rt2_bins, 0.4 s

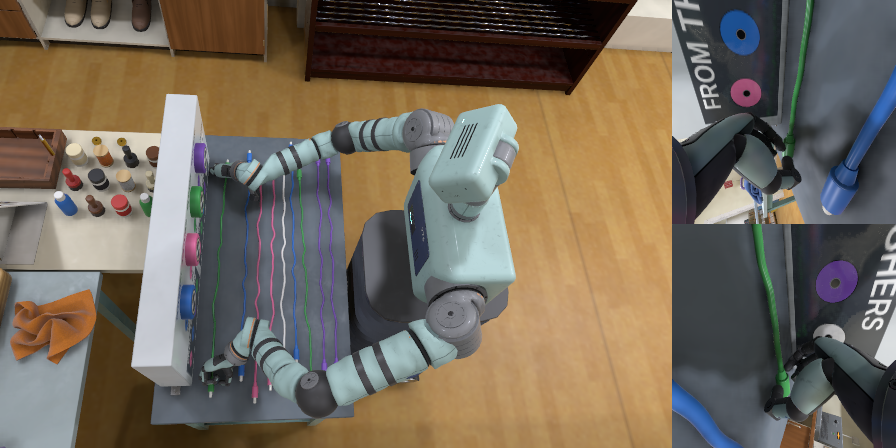R 560 -383 1, -1 -65 -76, 100 -2 0, 14, tips 14 21 90, 14 58 92, 6 36 62. L 550 285 13, 2 66 -75, -100 3 -1, 3, tips 14 -27 88, 16 -48 86, 5 -36 61. Base. Camera 414 456 1382, -13 -42 -90, -99 4 12

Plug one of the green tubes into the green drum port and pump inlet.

0 128 128 128 128 128 128 212 128 128 128 128 128 128 128 128 128 134 126 126 128 128 128 200 128 128 128 127 122 130 128 128 127 128 128 128
